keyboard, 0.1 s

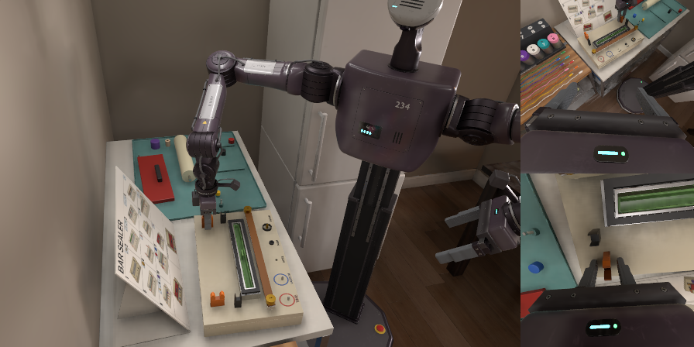R -116 873 976, 0 100 0, 19 0 -98, 36. L 411 542 589, -59 74 33, 49 0 87, 110. Base. Camera 1830, 4 57 82, 100 -6 0

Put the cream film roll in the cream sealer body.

R> z33
